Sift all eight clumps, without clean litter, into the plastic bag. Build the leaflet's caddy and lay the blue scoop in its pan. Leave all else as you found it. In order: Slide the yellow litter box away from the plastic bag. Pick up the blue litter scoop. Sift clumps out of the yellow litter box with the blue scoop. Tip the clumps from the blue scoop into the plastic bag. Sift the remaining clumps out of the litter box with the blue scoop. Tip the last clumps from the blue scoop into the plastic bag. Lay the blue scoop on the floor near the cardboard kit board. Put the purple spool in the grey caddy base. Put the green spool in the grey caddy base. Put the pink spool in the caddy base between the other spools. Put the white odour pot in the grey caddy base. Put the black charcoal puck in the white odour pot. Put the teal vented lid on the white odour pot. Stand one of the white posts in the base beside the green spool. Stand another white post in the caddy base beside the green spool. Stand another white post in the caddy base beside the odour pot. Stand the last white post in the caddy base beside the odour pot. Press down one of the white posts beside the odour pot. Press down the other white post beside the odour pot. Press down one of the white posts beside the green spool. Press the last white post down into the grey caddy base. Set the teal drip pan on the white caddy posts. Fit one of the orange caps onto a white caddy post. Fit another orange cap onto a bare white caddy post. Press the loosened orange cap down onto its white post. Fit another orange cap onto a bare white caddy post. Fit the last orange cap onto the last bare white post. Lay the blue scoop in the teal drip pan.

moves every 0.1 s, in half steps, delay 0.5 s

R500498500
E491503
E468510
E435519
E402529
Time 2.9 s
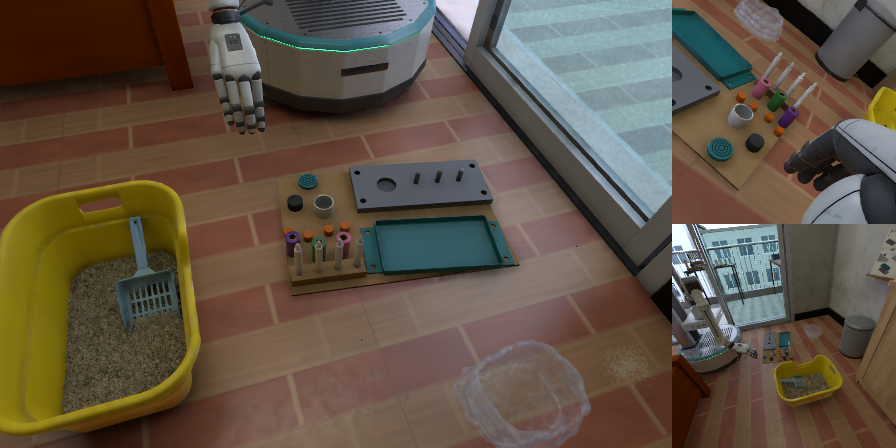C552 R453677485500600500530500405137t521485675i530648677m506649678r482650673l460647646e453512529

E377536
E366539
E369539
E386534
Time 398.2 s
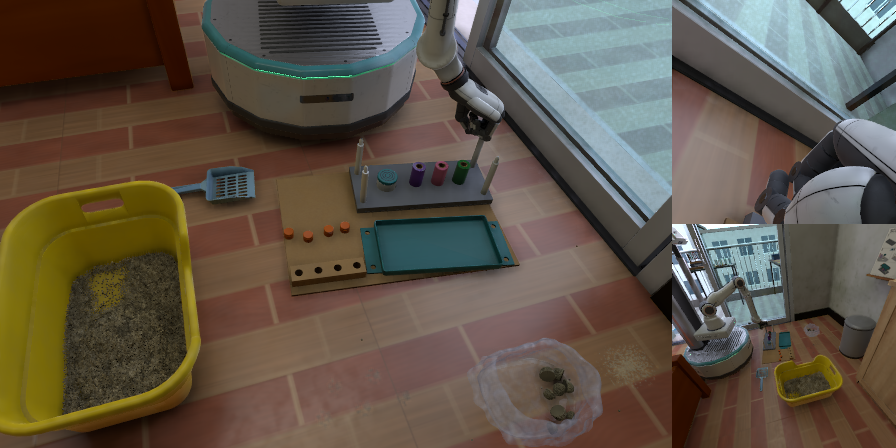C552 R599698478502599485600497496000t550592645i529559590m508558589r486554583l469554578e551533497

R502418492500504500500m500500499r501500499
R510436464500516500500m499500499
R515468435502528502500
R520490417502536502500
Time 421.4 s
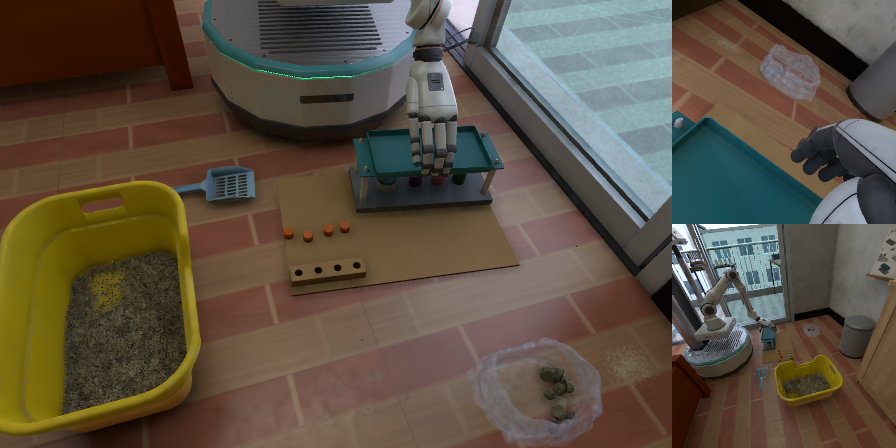C552 R565678455501600500512500401137t522470667i529663668m505661670r482662665l460657639e541514503

hold
Ri500499500m500498501
Rt500503502i498496502m500478504r500488503l499500500
Rt500507505i495492504m501430486r500451500l502471513
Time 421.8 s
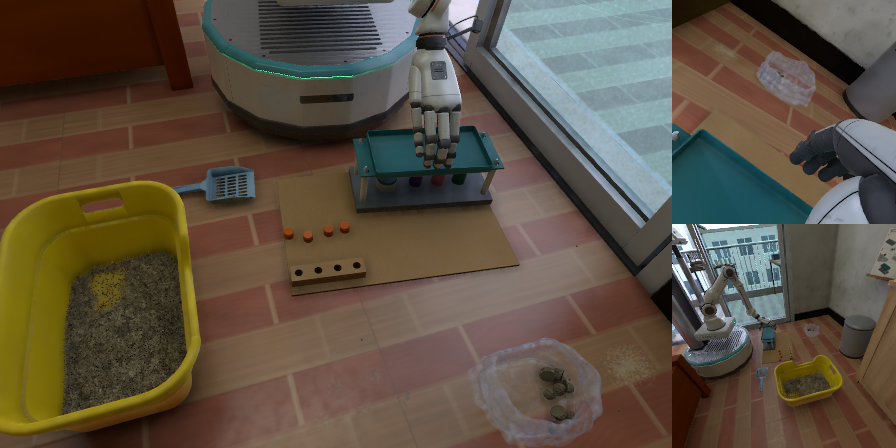C552 R566673455501600500512500401137t522472668i529661670m505661670r482662665l460657639e538509507

Rt500510507i493490506m502413456r502409470l507421503
Rt500512506i494491504m503431437r503412438l510403464
Rt500507503m502469451r502448438l507433433
Rt500503501r502486458l502477449
Rm501498492r501498488l501498479
Rr500500497l501500497
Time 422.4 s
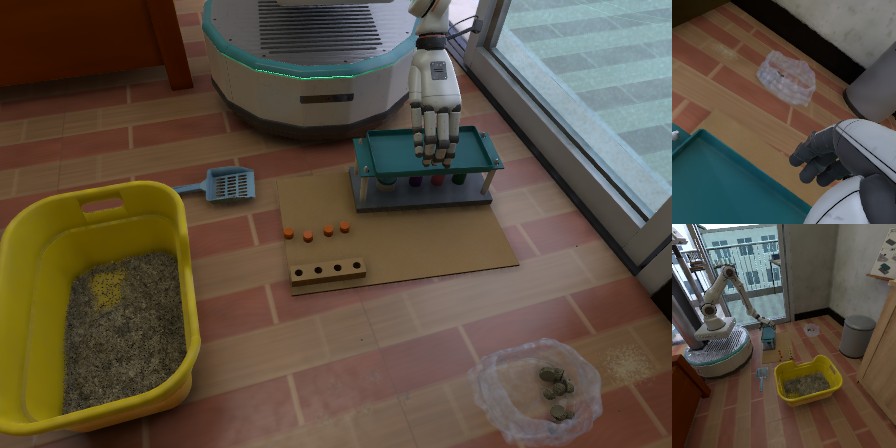C552 R566673455501600500512500401137t521476671i526656673m506611667r482628668l461640649e538509507

Rr500500497l501500497
R498498500t500505502i500495502r500501495l500501495
R490494494500498500500t500512501i500486502l500501496
R479490485500496500500t500516501i500482502
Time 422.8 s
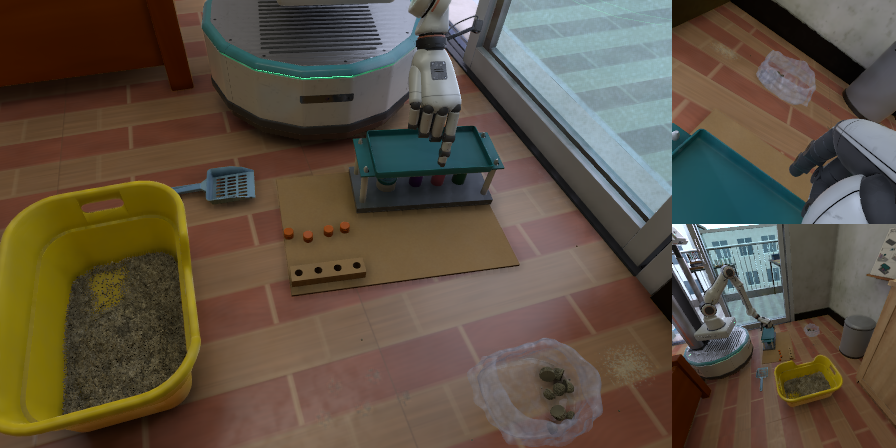C552 R566673455501600500512500401100t521485675i521649676m508562609r485557602l469554592e538509507

R459494472500492500500t500511500
R438502459498488498500i500490500
R424508448498486498500i500489500
R419510444498484498500t500501498i500489500
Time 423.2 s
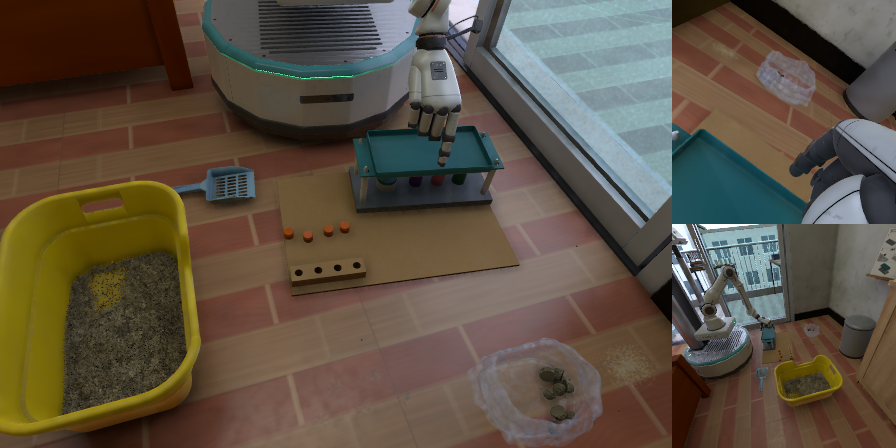C552 R565673455501600500513500401097t521486676i521646677m509562606r486557595l470555586e537508507

R415508442498484500500t500508500i500489500
R417508442496484500500t500512500i500489500
R419508442496484500500t500511500i500488500
R419508444498484498500t500510500i500488500
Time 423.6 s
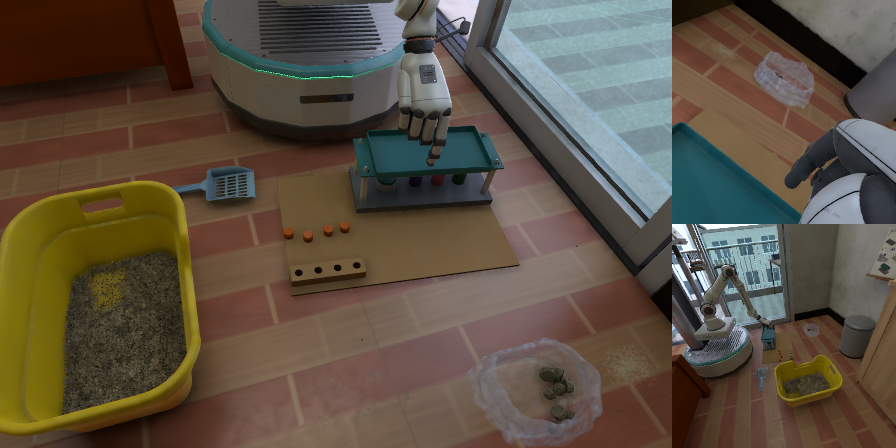C552 R555672447501600500520500402073t522501678i521627678m509562606r486557594l470555585e527509499

R420518446498484498500t500511500i500488500
R424534448496486500500t500511500i500488500
R438556457496488500500t500511500i500494500
R457576470498492500500t500511500i500496500
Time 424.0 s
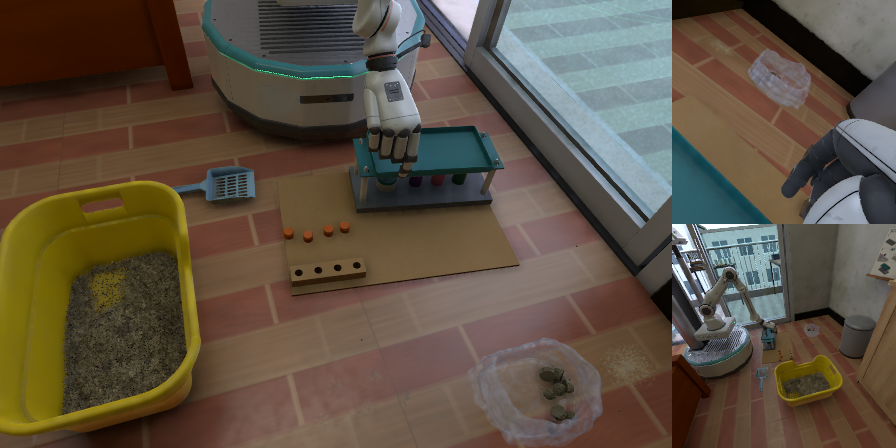C552 R539675436501600499530498405060t522507677i521614678m509562606r486557594l470555585e515511491

R475588483498496500500t500511500
R488588493t500506500
R498572498t500506499i500492498m500500498r500500498l500500499
R502550500t500502500i500499500m499500500r500500499l501500500
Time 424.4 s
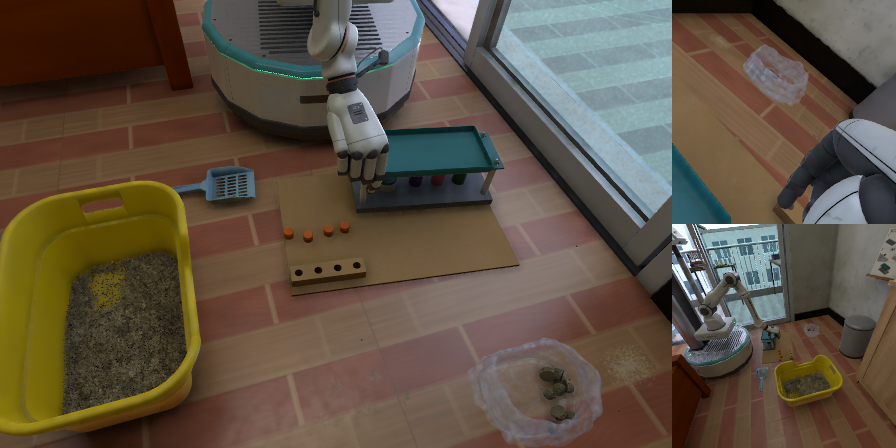C552 R521679424501600497542497409039t522521677i522599678m509562606r486557594l470555585e499517483

R504524500t500503499i500497499
R502508502t500511498i501491498m500500498r500500498l501501498
Rt499502500i499502500m500500501r500500501l500500501
Rt500505499i500497499m500500499r500500499l500500499
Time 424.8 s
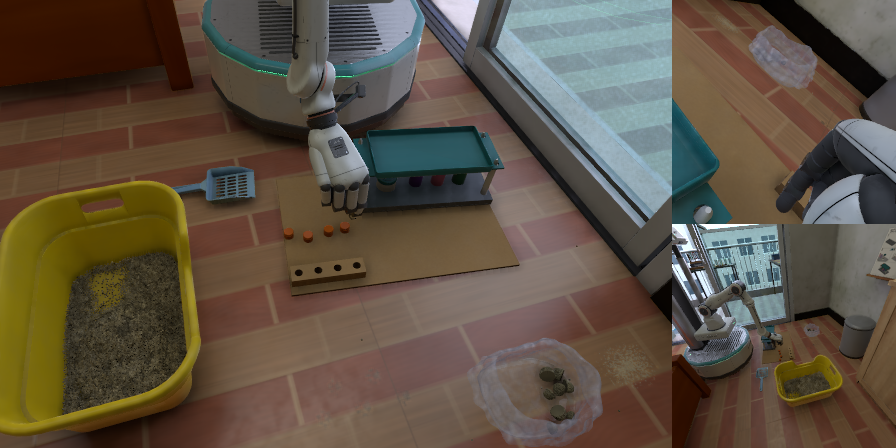C552 R514700419502600498545497411025t522533677i522596678m509562606r486557594l470555585e493538472

Rt500496501i499507501m500500502r500500502l500500501
R500514498i499504501
R498532494t500497501i500505501r500500501
R498544496m499500500
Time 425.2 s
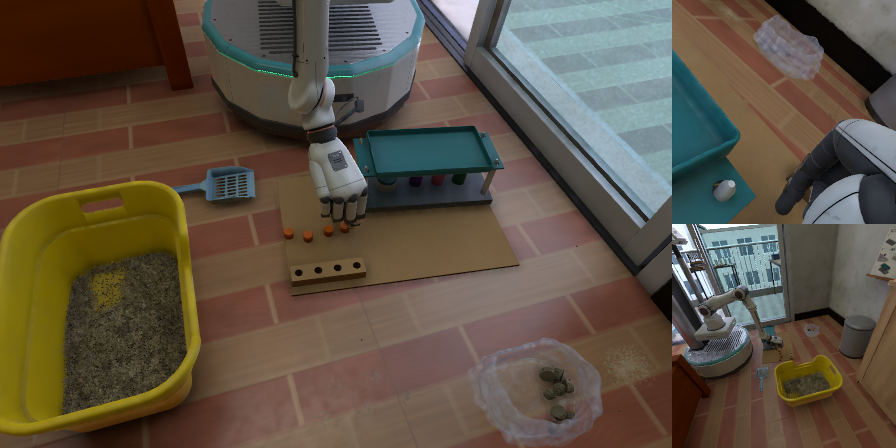C552 R514705419502600497545496411018t522538676i522591677m508562605r486557593l470556584e494541471

R498542498i500501500
R498528500
hold
hold
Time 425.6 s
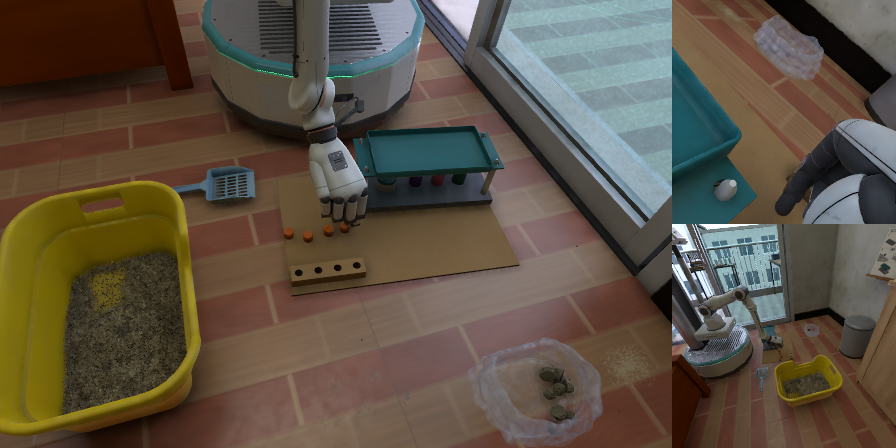C552 R514707419502600497545496411018t521539676i522594678m509562606r486557594l470556584e494545470

hold
R500500502
R500498502
R500496500t499500500
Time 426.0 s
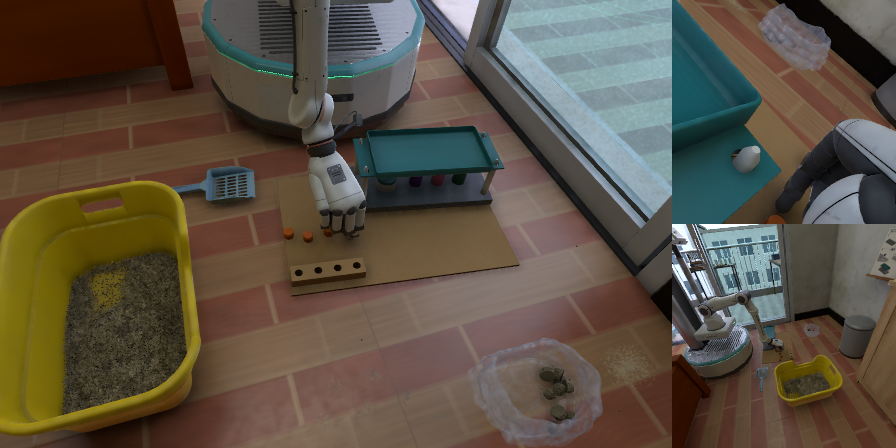C552 R514714418502600497545496411020t522538676i522595678m508562606r486557594l470556584e493550469

Rt499500501
Ri501500500m499500500
hold
Rt500504499i500499500
Rt500507499i500493500
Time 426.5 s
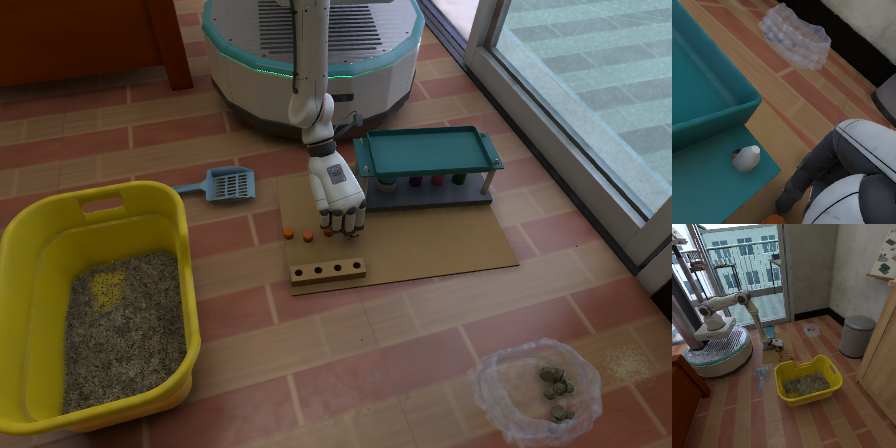C552 R514714418502600497545496411019t521538677i522595678m508562606r486557594l470556584e493550469

Ri500491500
Rt500504500i500496500
Rt500503500i500496500
Rt500499500i500499500
Rt500503499i500495499m500500497r500500497l501500498
Rt501502499m501500495r500500496l501500496
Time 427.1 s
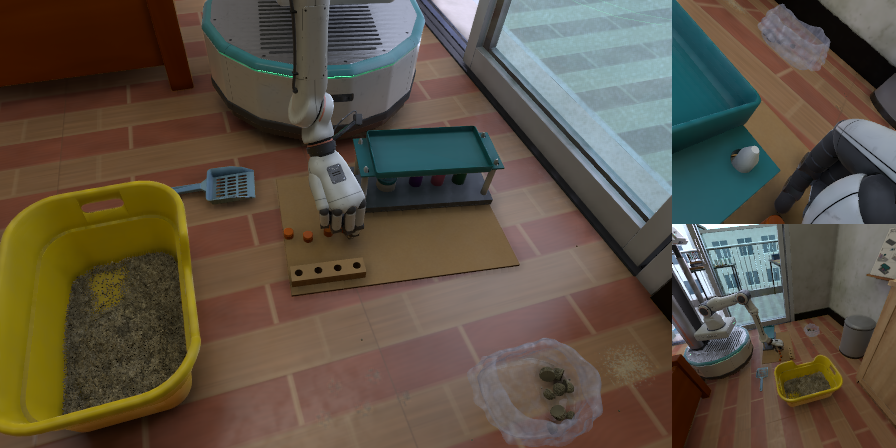C552 R514714418502600496545496411015t521541677i523593678m507562606r486557594l470556584e493550469

Rt501504499r500500496
Rm501500495r500500496l500500496
Ri499498499m500500496r500501497l500501497
Rm501500497r500501497
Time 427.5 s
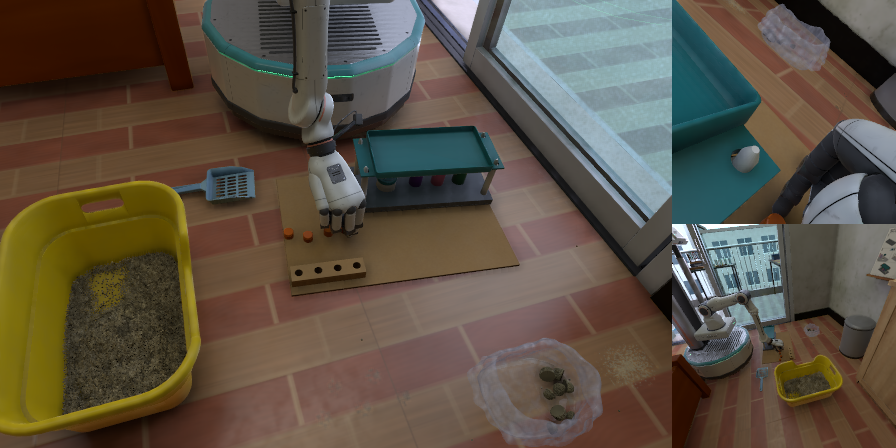C552 R514713418502600496545496411009t521545677i524588678m507562606r486557594l470556584e493550469

R500496500r500502498
R500478500
R500454500
R500424500
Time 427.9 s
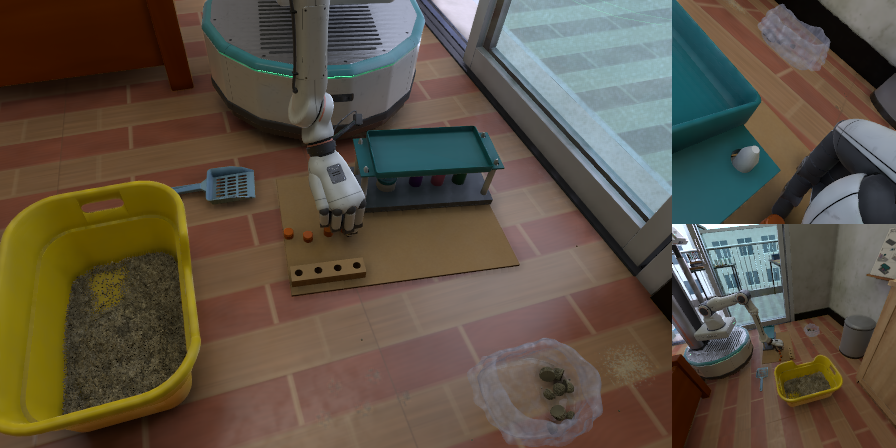C552 R514714418502600496545496411009t522545676i523586678m508562600r486557589l470556580e493550469

R502404500t499503499i500496499m500500499
R502392498t499504499m500500498r499500499l500500499
R506388502
R524396509502502500500m500500498r500501498l500501498
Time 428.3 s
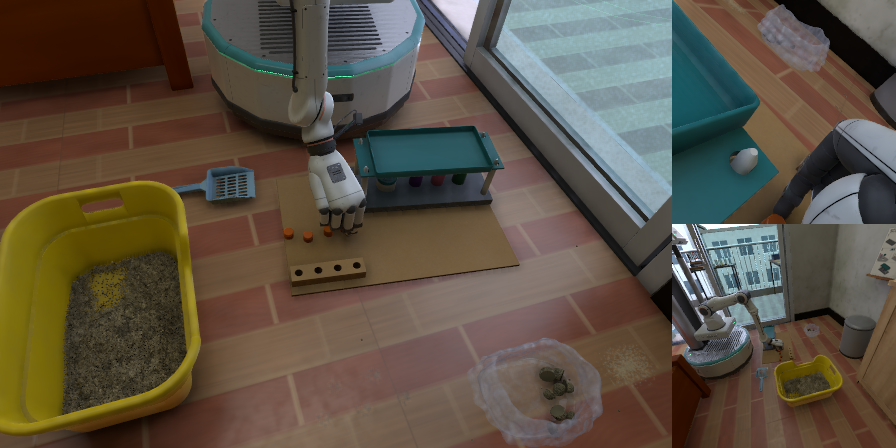C552 R514712418502600496545496411008t522545676i522586678m509562598r486558586l470557578e493548469

R545404514502504500500
R571434523502506500500
R591464528502510500500
R603488533502512500500
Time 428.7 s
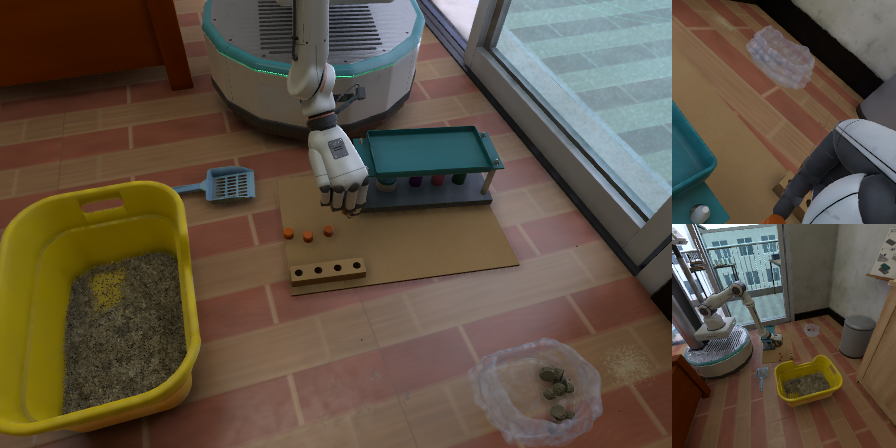C552 R514690418502600495545495411008t521545676i522586678m510562596r486559586l469557578e494525478

R606498535500512500500
R606504537500510500500
R602504535500510500500
R605504533500510500500
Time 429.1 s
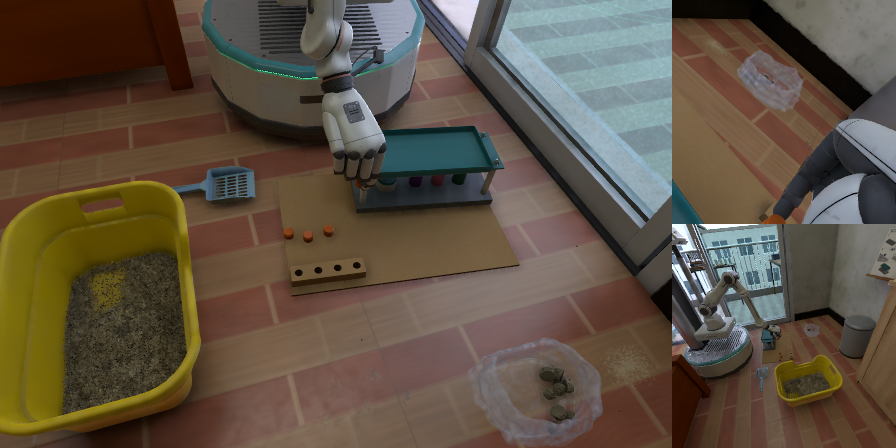C552 R523673421502600496542495409008t520545676i522586678m510563595r486559584l469558576e500513486

R607504533500512500500
R603502533498512500500
R603502533498512500500
R605502533500512500500
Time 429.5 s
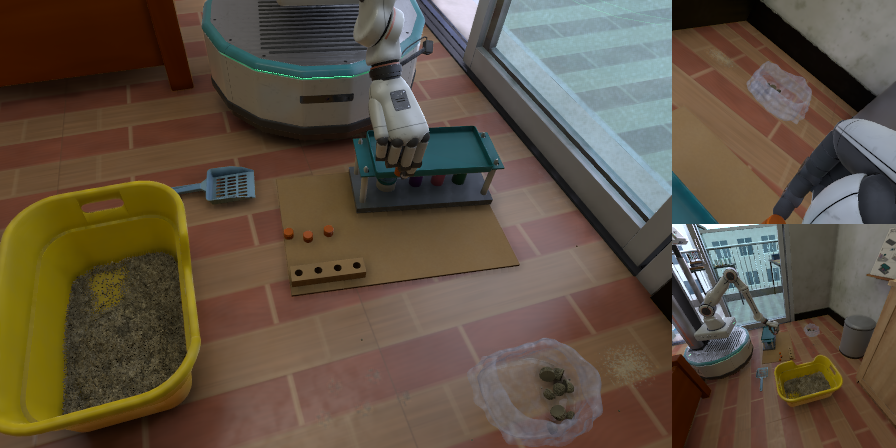C552 R549673429501600496533496406008t520545676i522586678m510563595r486560584l469558576e522512493

R603502533500512500500
R599502533500512500500
R593504532500510500500
R573500524500508498500
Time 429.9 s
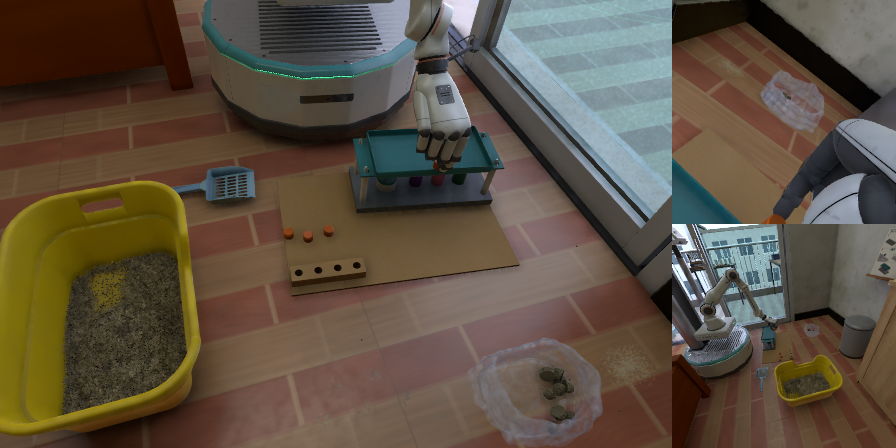C552 R572674437501600496524496403008t520545676i522586678m510563595r486560584l469558576e539515501

R549500516
R524498507500502498500
hold
hold
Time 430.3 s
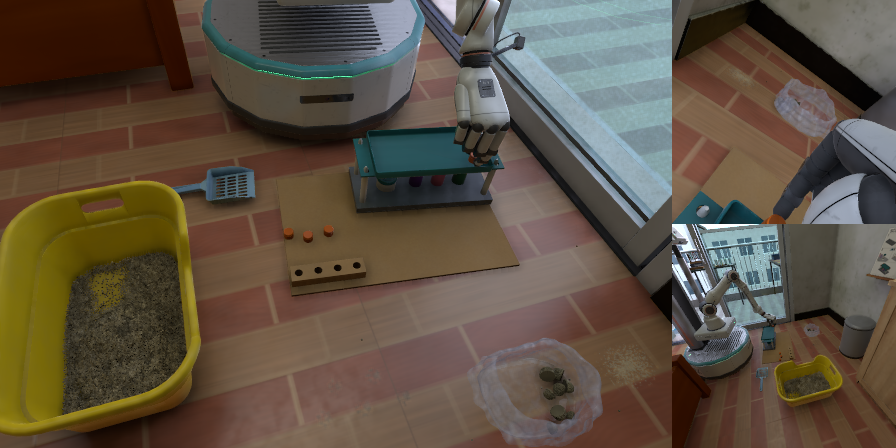C552 R592675443500600496517496401008t520545676i522586678m510563595r486560584l469558576e549518507

hold
hold
hold
R498496500
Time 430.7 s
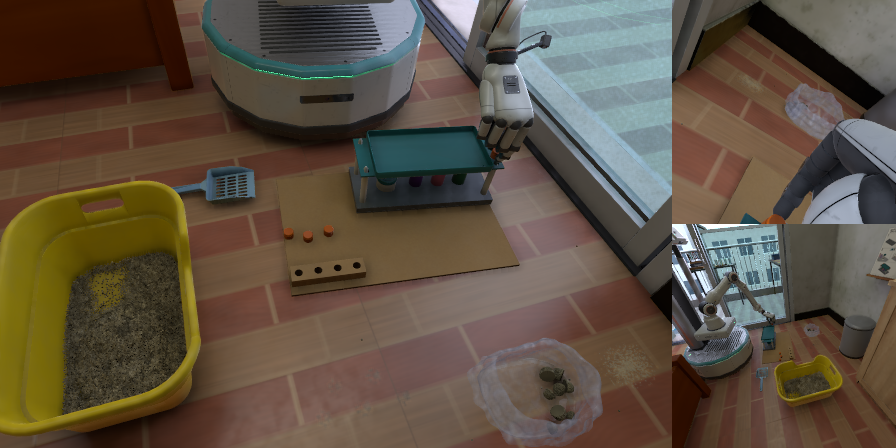C552 R604675447500600496512496401008t520545676i522586678m510563595r486560584l469558576e555521511

hold
hold
hold
R506510498
R512520499
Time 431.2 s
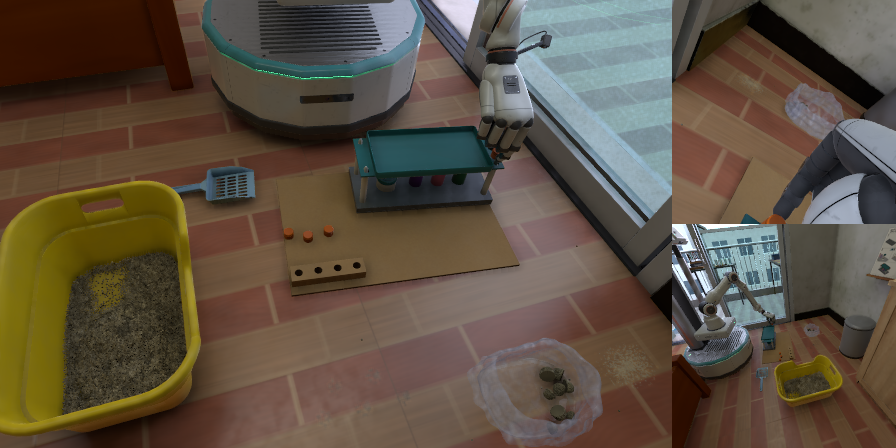C552 R604675447501600496513496401008t520545676i522586678m510563595r486560584l469558576e555521511

R508522500
R502516500
R500516500
R502512500
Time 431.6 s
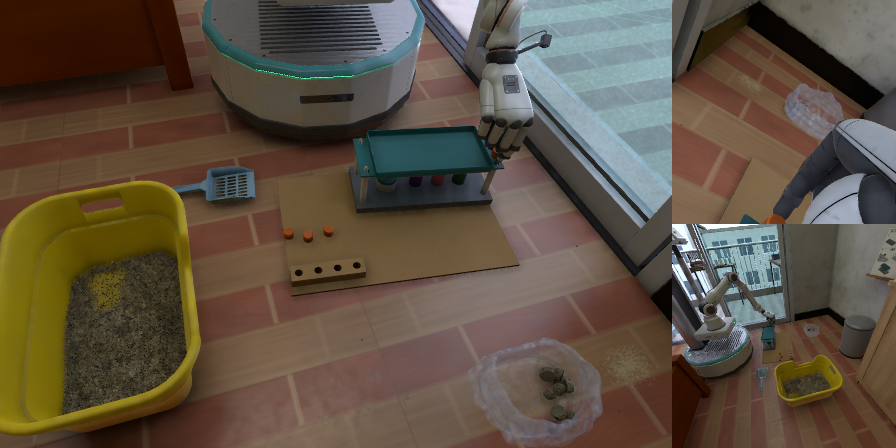C552 R604676447501600496513496401008t520545676i522586678m510563595r486560584l469558576e555522511

R500508500t500502500i501497500
Rm499500500r500499501l501499501
Rm499500501
Ri500498499
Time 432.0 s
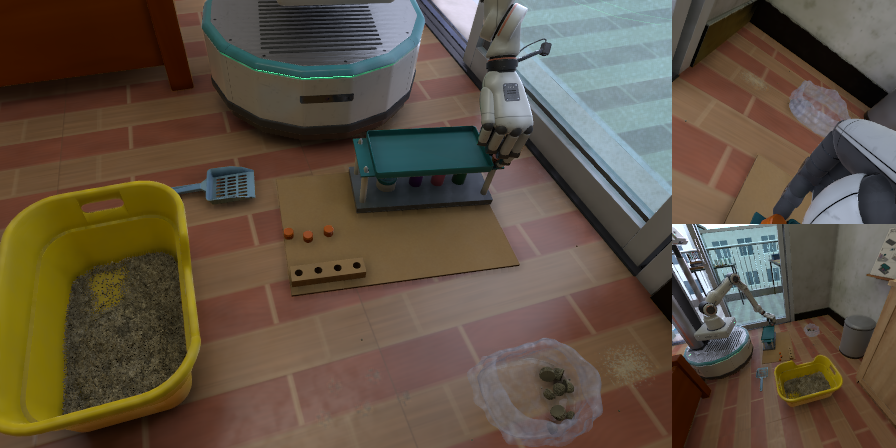C552 R605681447500600496513496401008t520545676i522586678m510562595r486560584l469558576e557526510

Rm500500501
R498500502t500501500i500499500m501500500
Rt500499500i500501500m500500499
Rt500498500i500501500
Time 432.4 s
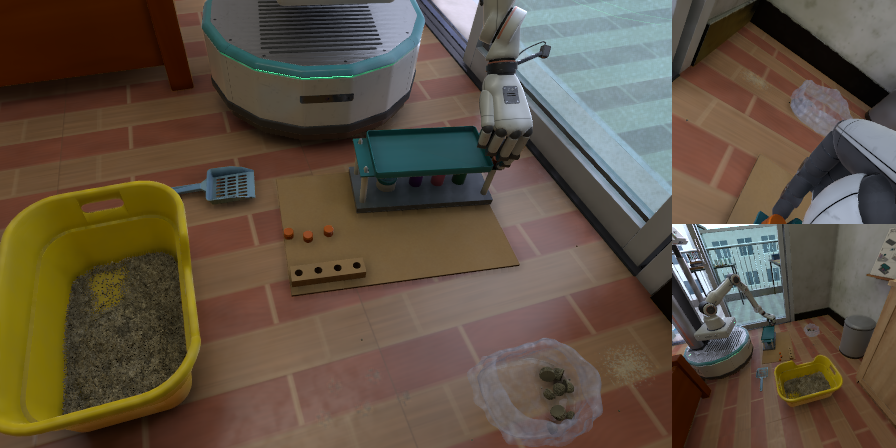C552 R605681447501600496513496401008t520544676i523585678m509562595r486559585l469557577e557527509

R498498500t500497500i500502500
R498488500t500497500i500503500
R500478500t500495500i500504500
R500474500
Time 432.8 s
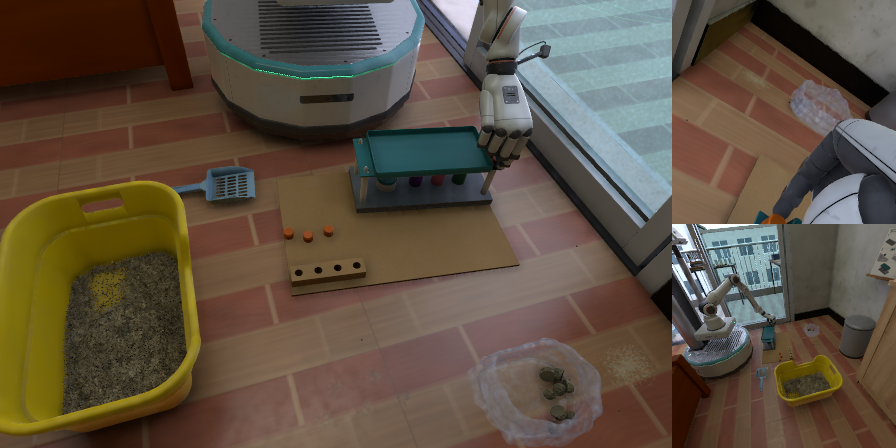C552 R605681447501600496512496401009t520544676i523586678m509562596r486558585l470557577e557526510

R500476502t500499500i499503500m500500503r500500502l500500502
R500484500t501501500i499502500m500498505r500498504
Rm500499507r500498504l500499502
Rm500500507r500498504l500500502
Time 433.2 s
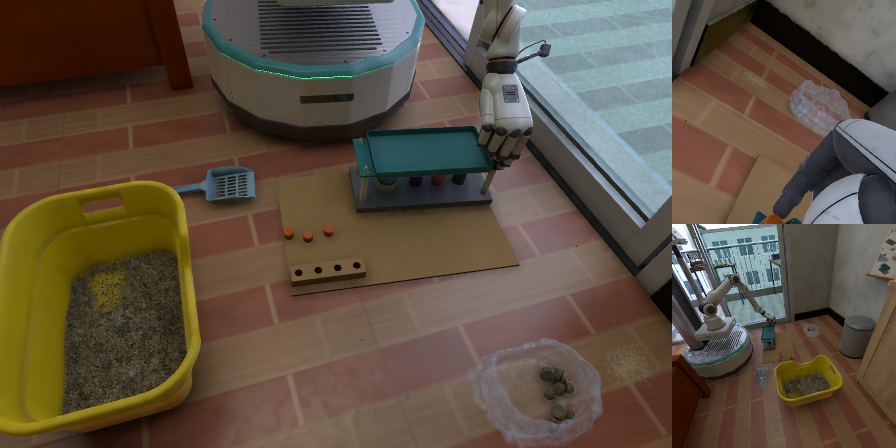C552 R605680446501600496512496401013t520542676i523588678m509562595r486558585l470557577e557526510

Ri499500500m500500503l500500502
Rt501502500i499498500m500501504r499501504l501499505
Rt501504500i500495500
hold
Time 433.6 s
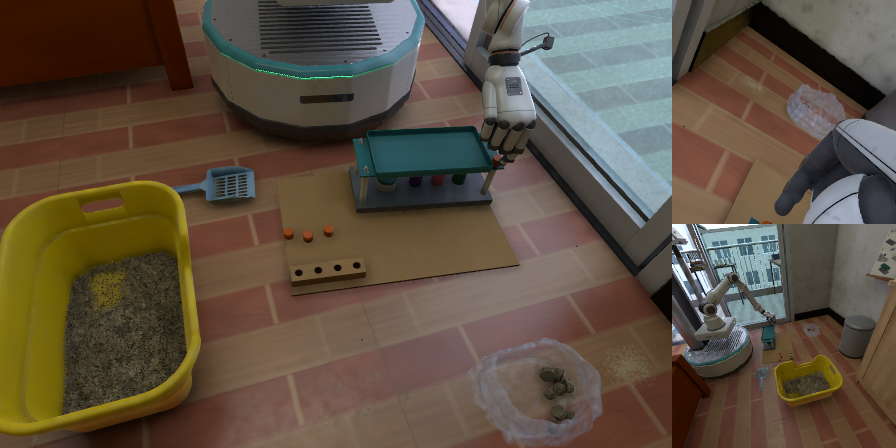C552 R605676447501600496513496401016t520540676i522592678m509561599r486557588l469557579e555523511

Rt500503500i500495500r500500501
Rt500503500i500495500
Rt500503500i500495500
Rt500503500i501494500
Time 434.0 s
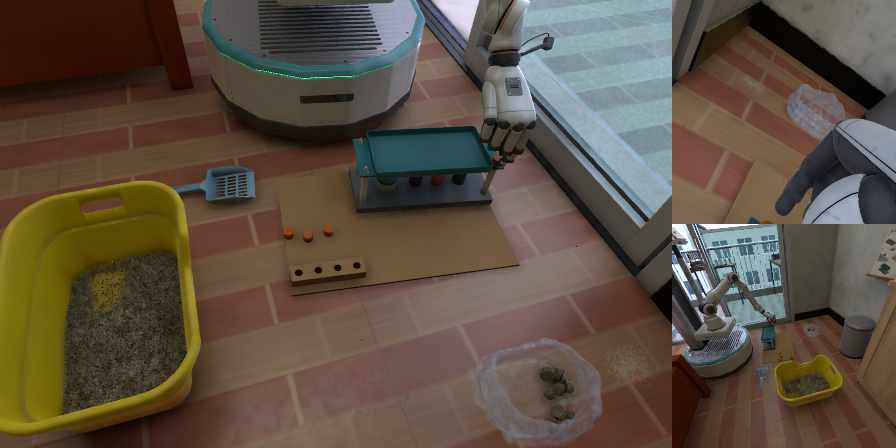C552 R605676446501600496513496401015t521541676i522592678m509561604r486557592l470556583e555523511

Rt500503500i501495500
Rt500503500i501495500
Rt500503500i501494500
Rt500503500i501495500
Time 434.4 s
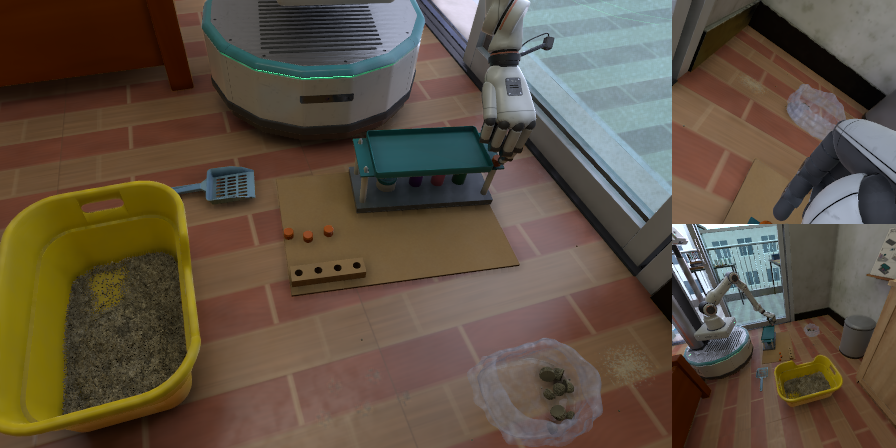C552 R605676446501600496513496401007t521545676i522585678m509562606r486557594l470555584e555523511

Rt499503501i500495500
Rt500504501
Rt500504500
Rt500506500
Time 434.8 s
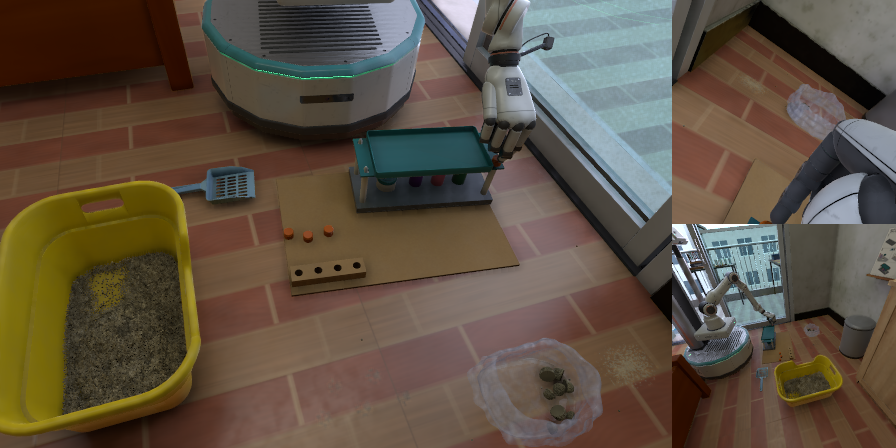C552 R605676446501600496513496401000t522549676i523579678m509562606r486557594l470555584e555523511

Rt500502499i500498499
Rt501511496i502489496m500500498r500501498l500500499
Rt501515495i502485495m500499495r500500496l501501496
Rt500507498i501494498r500500496l502501496
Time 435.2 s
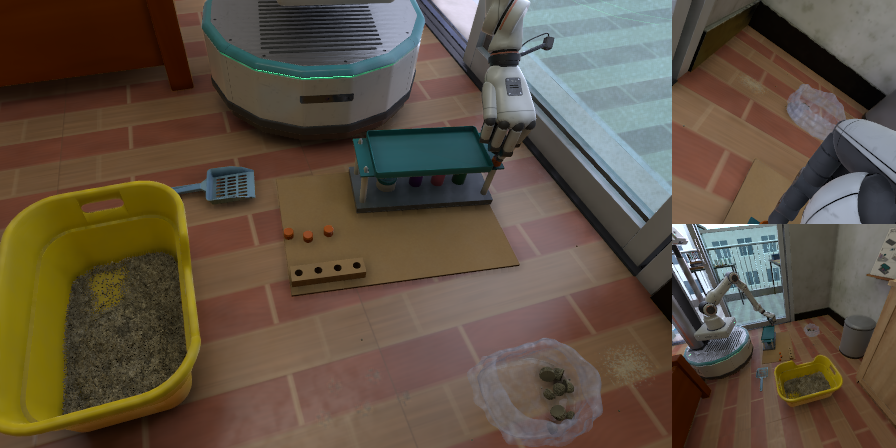C552 R605676446501600496513496401000t521553677i523574679m509562606r486557594l470555584e555523511

R500504500t500503499i500497499m500500495r500500496l501501496
R498512502t500502499i501500500m500500495r500500496l500500497
R498516502t500503499i500502500m500501497r500501497l500500498
R498518502t501508498i501494498m500501500r500501500l500500501
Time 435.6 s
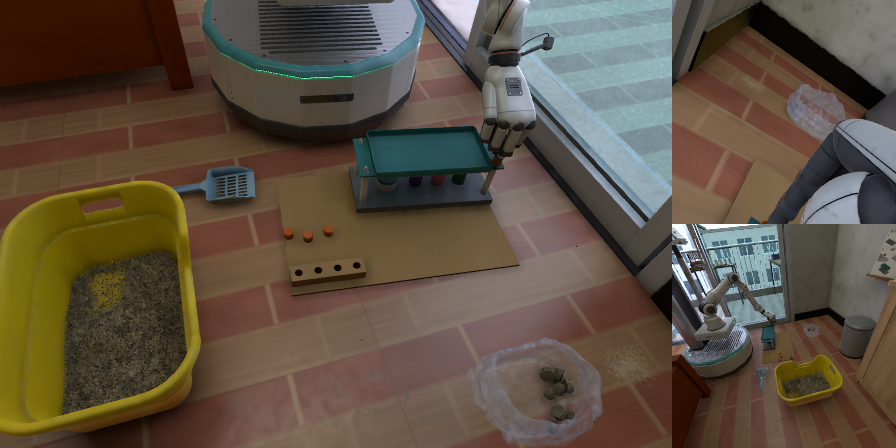C552 R605676446501600496513496401000t521556676i524572678m509562604r486557592l470556583e555523511

R496522504t501509498i501493498m500500502
R494526504m500500502
R494528504r500500501
Ri501492497m500500501
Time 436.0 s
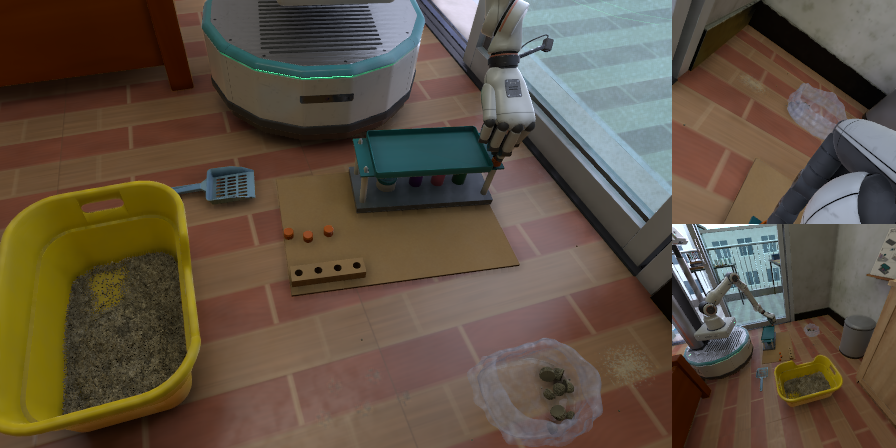C552 R605677446501600496512496401000t521554677i524571678m509562597r486557587l470556579e556524510

hold
hold
R494522506t502506498i501494498m500500501r500500501l501500501
R494516504t501496499i499505500m500500503r500500502l500499502
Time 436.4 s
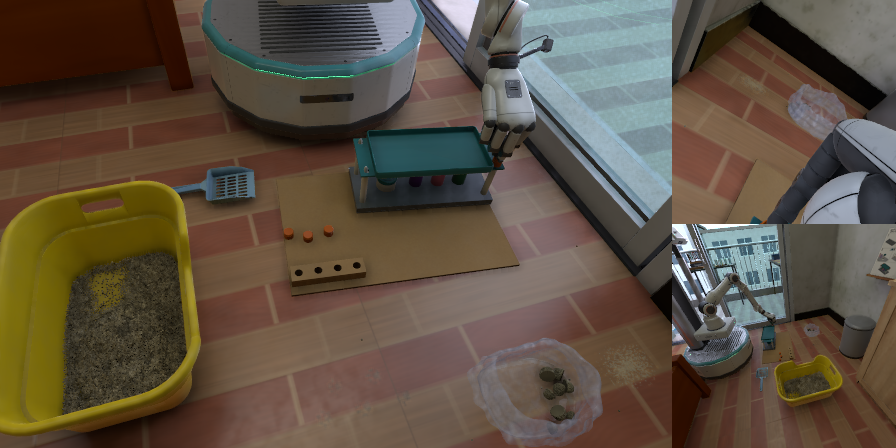C552 R606678446501600496513496401000t521555677i524572678m509562599r486558588l470557580e556524510

R494510502t501486500i498518501m500500504r500500503l500500502
R496504500t501482501i498522500m500500504r500500503l500500503
R498502502t501480502i498524500r500500503
Rt500484501i499510499
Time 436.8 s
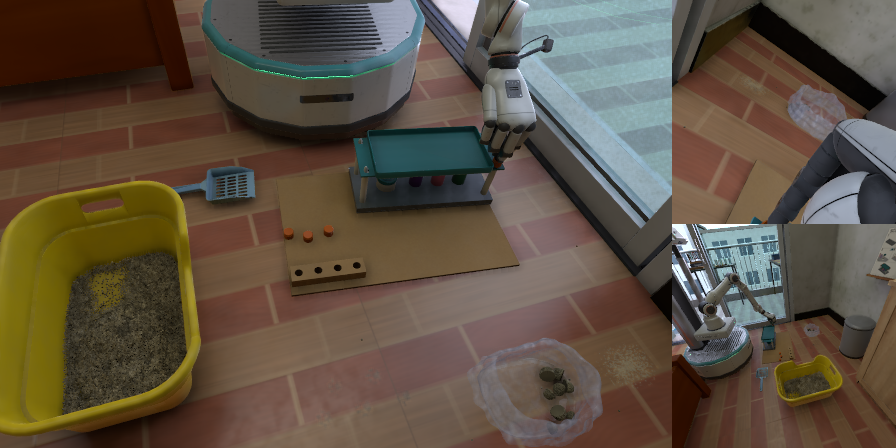C552 R606677446501600496513496401000t520555677i524573678m509562600r486558589l470557580e556524510

Ri499503500l501499501
R500494498t499500500i500499501
R500482498t500504500
R500474500
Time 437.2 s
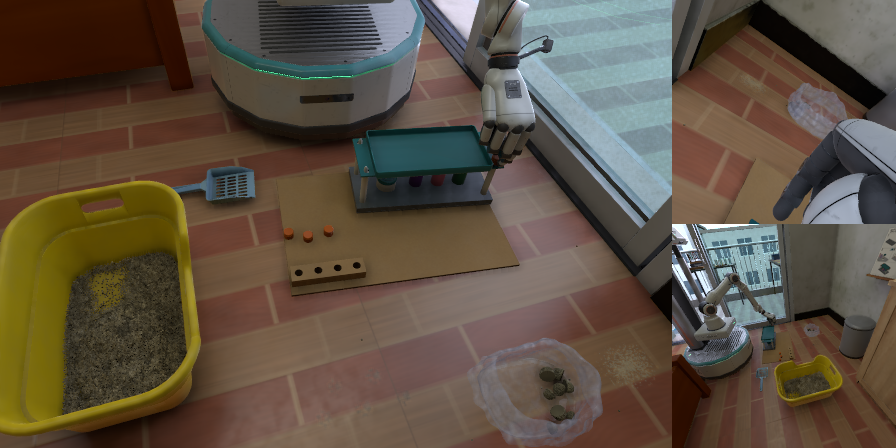C552 R605678446501600496512496401015t521542676i522593678m509562605r486558593l470556584e556524510

R500480502
hold
R500498500
hold
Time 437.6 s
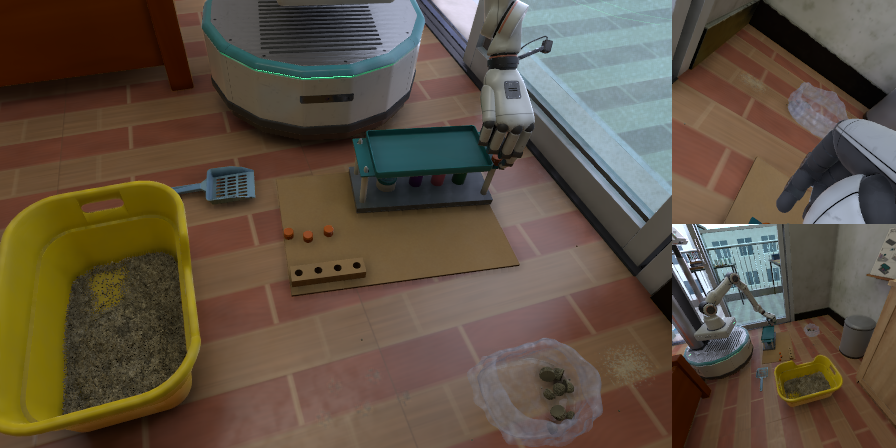C552 R605678446501600496512496401024t521534676i522596678m509562605r486558594l470555585e556524510

R496498500
R482494495500502500500
R464490490500504500500
R439492481500506500500
R413498474500508500500
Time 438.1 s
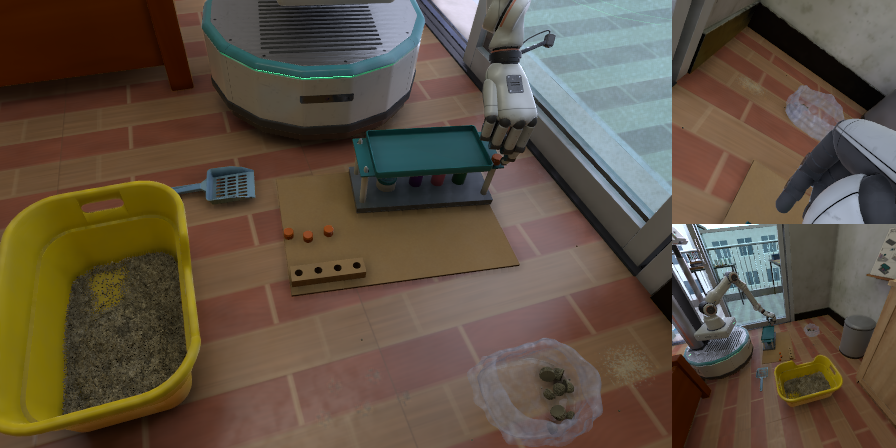C552 R605675446501600496512496401020t521538676i522596679m509562605r486558594l470555585e555521511

R401502469500510500500
R393504469500512500500
R395502469500512500500
R393502469498510502500
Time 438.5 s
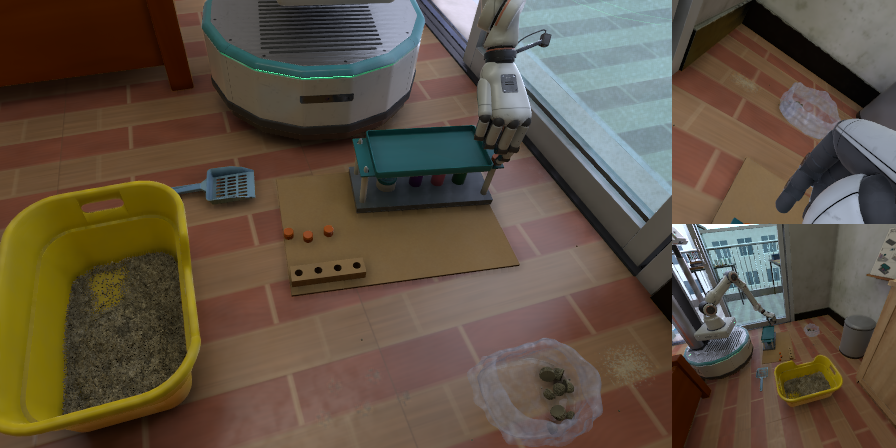C552 R600674445500600496511496401020t521538676i522596679m509562605r486558594l470555585e553520510

R395502469498510502500
R397502469500512500500
R397502469500512500500
R393502469498510502500
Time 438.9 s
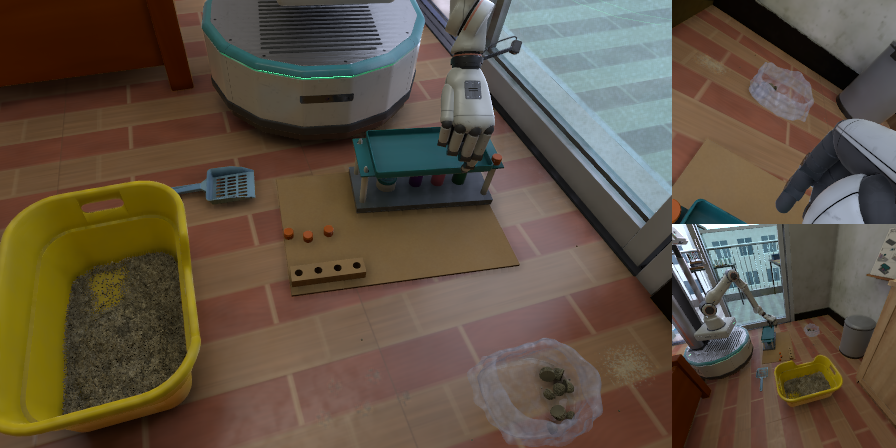C552 R578674438500600497503497400020t521538676i522596679m509562605r486558594l470555585e545517504

R395502469498510502500
R395502469500512502500
R395504469500512500500
R397506469498510500500
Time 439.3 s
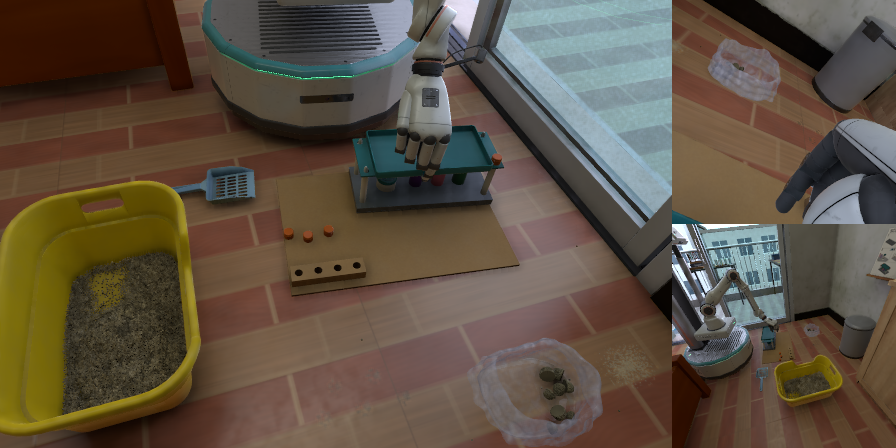C552 R552675431500600497494497400020t521538676i522596679m509562605r486558594l470555585e531515495

R399512471498510502500
R405524471498510502500
R419552476500510502500
R441578483
